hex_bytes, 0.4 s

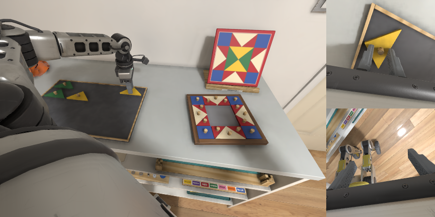R 378 183 -84, 0 100 0, 78 0 -63, 110. L -156 410 507, 0 100 0, 6 0 -100, 29. Base. Head 39 47. Camera 1242, 0 74 68, 100 0 0

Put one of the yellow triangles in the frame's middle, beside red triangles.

8008008008008008000008007FF8057FF7FF7E3FF1800800800800800
